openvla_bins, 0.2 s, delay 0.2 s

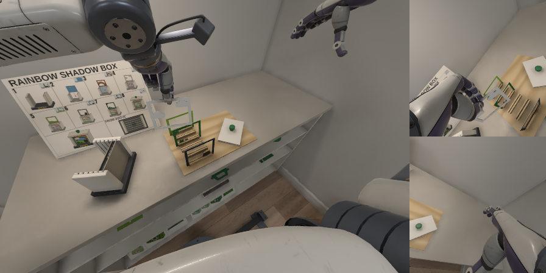R 311 -254 394, 0 66 75, -26 -72 64, 96, tips 15 -37 106, 21 130 107, 4 130 108, -12 131 104, -31 125 84. L -99 -102 376, -1 66 75, 12 75 -65, 0, tips 16 -42 122, 21 -56 124, 4 -54 123, -10 -40 66, -22 -39 59. Base. Camera 471, 0 -67 -75

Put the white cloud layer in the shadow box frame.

128 128 128 128 128 128 255 128 128 128 128 128 128 128 128 128 128 128 128 128 128 128 99 137 119 129 165 170 0 128 128 128 128 128 128 128 128 128 128 128 128 128 128 128 128 128 128
